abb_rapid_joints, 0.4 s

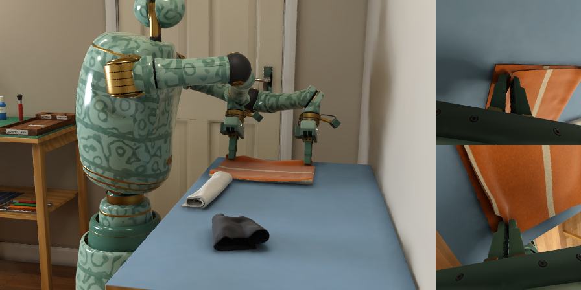R joints 110 -16 -111 90 -114 111 71, 359 51 825, 0 -42 -91, -8 -90 42, 4. L joints 78 17 -61 70 107 -99 -109, 607 39 824, 0 -41 -91, -8 -91 41, 8. Torso joints 224. Base. Camera 629 -1610 1217, -18 96 -21, 98 19 1
T_ROB_R: MoveAbsJ [109.7,-16.4,-111.3,89.8,-113.7,111.3,71.3], vmax, fine, tool0;
T_ROB_R: g_MoveTo 4.3;
T_ROB_L: MoveAbsJ [77.6,16.7,-61.1,70.3,106.9,-99.2,-109.0], vmax, fine, tool0;
T_ROB_L: g_MoveTo 8.3;
Set_torso [223.6];
Set_base [0.0,0.0,0.0];

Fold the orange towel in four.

T_ROB_R: MoveAbsJ [112.0,-16.9,-110.0,89.4,-112.4,113.0,69.9], vmax, fine, tool0;
T_ROB_R: g_MoveTo 38.2;
T_ROB_L: MoveAbsJ [79.1,17.6,-61.0,71.6,109.1,-101.0,-107.2], vmax, fine, tool0;
T_ROB_L: g_MoveTo 38.1;
Set_base [0.0,0.1,0.0];
